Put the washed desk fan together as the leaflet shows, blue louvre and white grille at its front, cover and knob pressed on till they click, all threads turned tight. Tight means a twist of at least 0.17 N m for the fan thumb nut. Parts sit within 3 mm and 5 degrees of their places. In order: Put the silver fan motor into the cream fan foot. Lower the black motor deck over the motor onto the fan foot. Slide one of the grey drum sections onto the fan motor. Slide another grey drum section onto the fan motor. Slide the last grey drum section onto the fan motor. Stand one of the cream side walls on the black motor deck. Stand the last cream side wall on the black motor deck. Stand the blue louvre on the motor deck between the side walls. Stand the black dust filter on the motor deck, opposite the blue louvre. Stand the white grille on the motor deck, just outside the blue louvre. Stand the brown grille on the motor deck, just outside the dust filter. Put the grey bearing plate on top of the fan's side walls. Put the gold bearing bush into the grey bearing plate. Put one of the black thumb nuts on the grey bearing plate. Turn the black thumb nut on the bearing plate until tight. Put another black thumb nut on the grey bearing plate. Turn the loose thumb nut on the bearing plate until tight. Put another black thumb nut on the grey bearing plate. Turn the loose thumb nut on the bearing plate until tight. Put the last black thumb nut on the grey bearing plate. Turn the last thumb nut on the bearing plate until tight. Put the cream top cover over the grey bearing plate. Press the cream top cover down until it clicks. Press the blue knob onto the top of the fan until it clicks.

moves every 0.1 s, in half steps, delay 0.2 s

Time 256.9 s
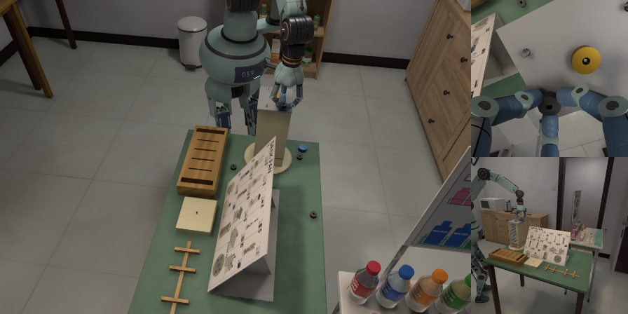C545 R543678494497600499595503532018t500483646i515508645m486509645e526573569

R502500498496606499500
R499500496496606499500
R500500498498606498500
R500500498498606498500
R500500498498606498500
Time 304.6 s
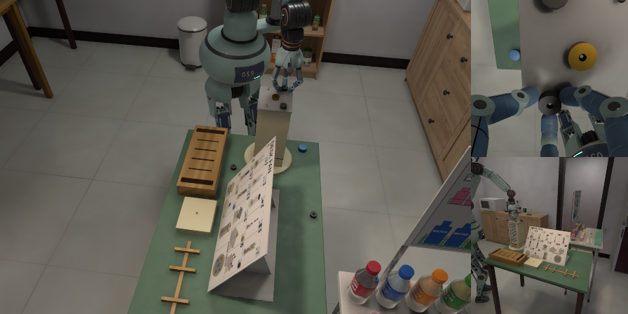C545 R546678518499600500408499539028t500477646i519511647m482511646e525563585

R498500500502398500500
R498500500500396500500
R500500500500396500500
R500500500500398502500
R500500498500398502500
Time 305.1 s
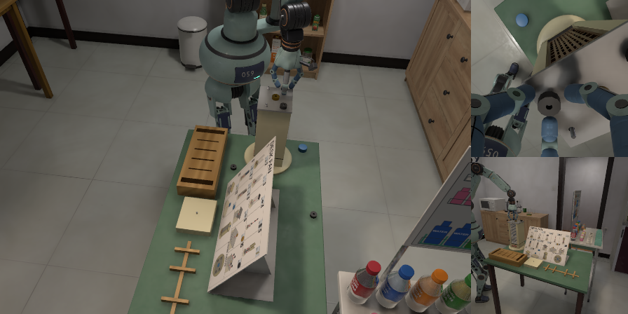C545 R546678518499600500416499445034t500475646i522513647m478513646e524563585

R500500500500396500500
R500500500502396500500
R500500500500398502500
R500500500500398502500
R500500500500396502500
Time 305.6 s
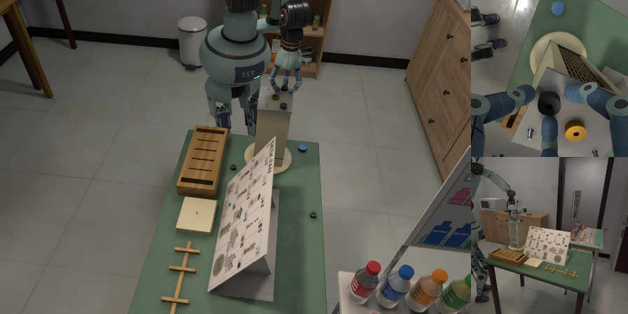C545 R546678518499600500499500400034t500475646i522513647m478513646e524563585

R500500500502398500500
R500500500502398500500
R500500500500398502500
R500500500500398502500
R500500500500396500500
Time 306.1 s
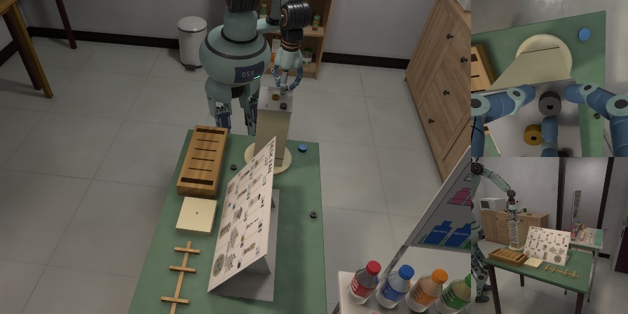C545 R546678518499600500582500443034t500475646i522513647m478513646e524563584

R500500500500396500500
R500500500500398502500
R500500500500398502500
R500500500500398502500
R500500500500398500500
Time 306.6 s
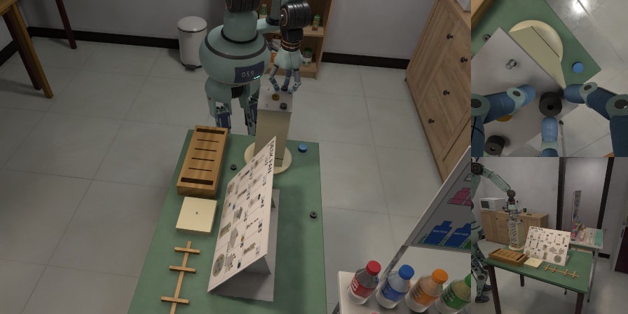C545 R546678518499600500593501537034t500475646i522513647m478513646e524563584

R500500500502398500500
R500500500500398502500
R500500500500398502500
R500500500500404500500
R500500500500440500500
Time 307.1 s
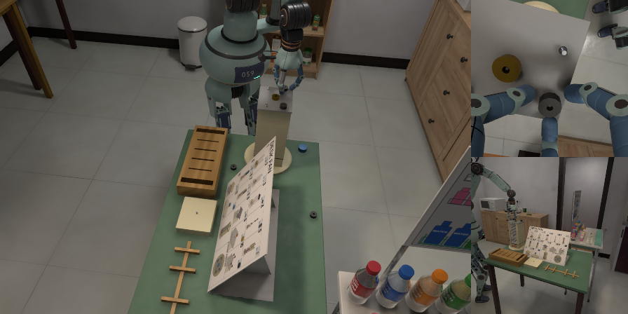C545 R546678518499600500522501598034t500475646i522513647m478513646e524563584

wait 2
R500500500500500500500
hold
Rt500504500i496497500m504497500
R500500500500502500500m508495500
Rt500504500i496497500m504498500
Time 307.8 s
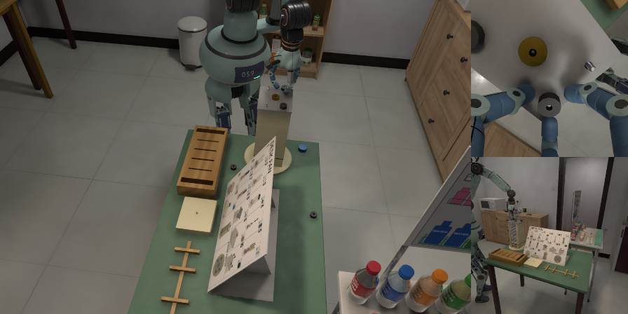C545 R546678518499600500486500599034t500475646i522513647m478513646e524563585

R500500500500504500500t500504500i495498500m504498500
R500500500500506500500t500504500i495498500m500501500
R500500500500514500500t500504500m500499500
R500500500500528500500t500502499i497498498m504497498
R500502500500560500500t500504498i493496496m508495496
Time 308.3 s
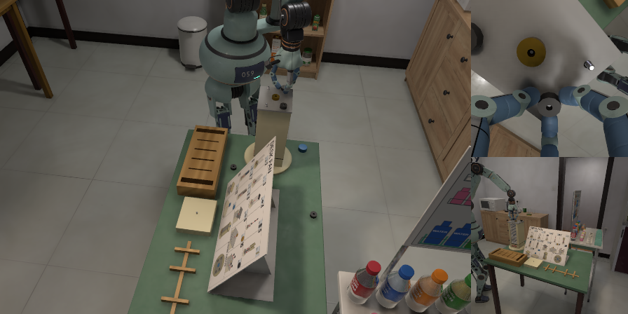C545 R546678518499600500489500599022t500481646i516509647m483510647e524563585

R500502500500592498500t500504497i492496495m509495495
R500500500500606498500t500505498
R500498500500608500500t500505498i491497496m509494496
R500498498500608500500t500506497i489497495m510493495
R500500498500608500500
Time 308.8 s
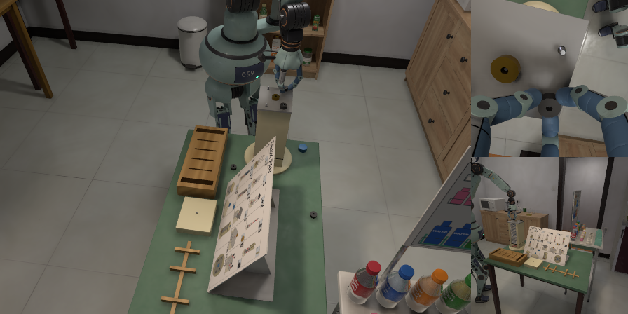C545 R546678518499600500560500580018t500483646i515507646m485510646e524563584

R500498500500610498500t500506497
R500498500498608498500
R500498498498608500500
R500498500500608500500i488497494
R500498500500608498500
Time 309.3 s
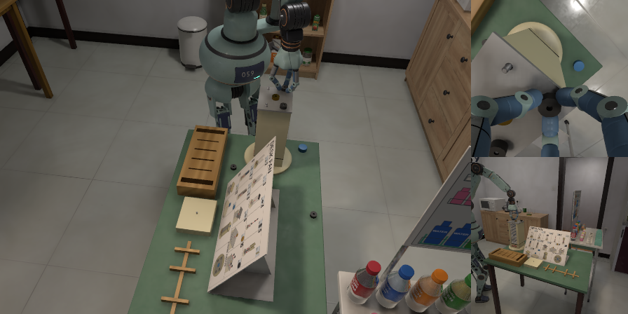C545 R546678518499600500600501490018t500483645i515507646m485510646e524563585

R500498500500610498500
R498498500500608500500
R498498500500608500500
R500498500500610500500
R500498500500608500500
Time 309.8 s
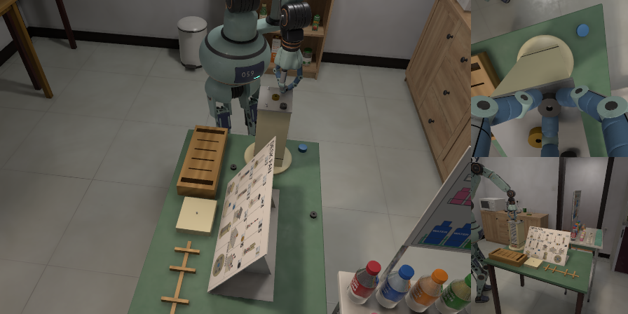C545 R546678518499600500553500415018t500483645i515508646m485509646e524563585

R498498500500608500500
R498498500498608498500
R500498500498608498500
R500498502500610498500i488498495m510492495
R500498502500610500500
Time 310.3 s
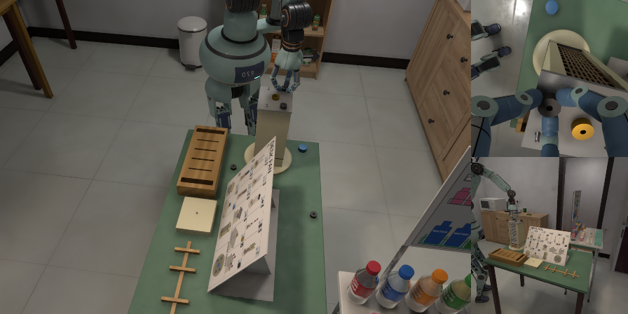C545 R546678518499600500445499416018t500483645i515508645m485509646e525563584

R498498502500608500500
R500498502500608498500
R500498502498610498500
R500498502498610500500
R500498502500608500500
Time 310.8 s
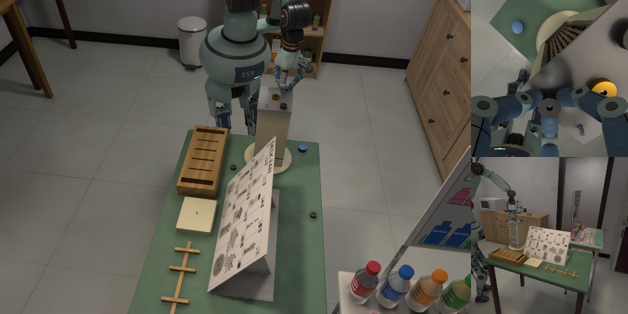C545 R546678518500600500400500505018t500483645i515508646m485509646e524563584

R500498502500608498500
R500498502500602498500
R502498502500562500500
R502498502500522500500
hold
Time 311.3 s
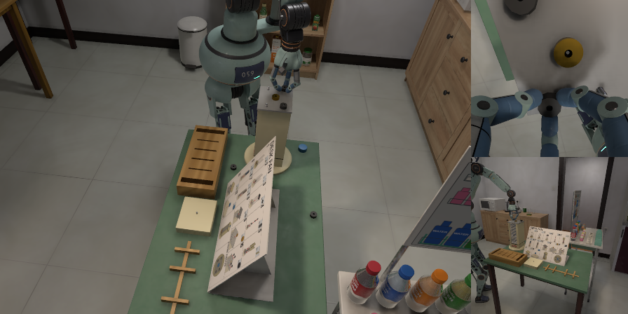C545 R546678518500600500442500581018t500483645i515508646m485509646e524563584

hold
R502498502500494500500t500503499i494499498m506496497
R502498502500484500500t500501500i499500500m501500500
R502498502500450502500t500498500i502501500m498501500
R500498502500416502500t500496500i504502500m496502500
